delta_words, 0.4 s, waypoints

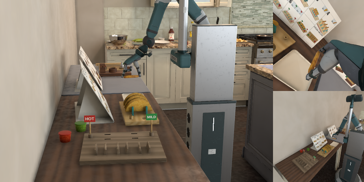R -39 443 2129, -1 100 7, -99 0 -17, 66, tips 15 -10 123, 15 99 126, 6 43 68. Base. Camera 597, 0 25 97, 100 1 0

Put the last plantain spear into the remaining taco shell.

R right 0 tipaway 0 close 15t500505501i500500500m500500500 B393500501
